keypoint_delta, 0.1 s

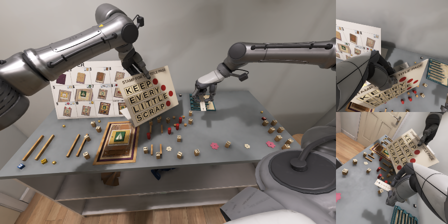R 162 380 500, 0 100 0, -100 0 4, 6, tips 17 35 122, 18 67 125, 7 48 71, -11 45 64. L -93 275 542, 59 80 -10, 54 -49 -68, 0, tips 17 -41 133, 24 -54 135, 6 -54 133, -11 -52 131. Base. Head -28 41. Camera 534, 0 66 75, 100 0 0

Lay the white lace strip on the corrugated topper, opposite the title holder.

R503500499494500501505500501t501504499i501495497m500500500r500500500 L503499499500500501500500501t494469485i496521488m499505496r500507497 B500499479 E499500
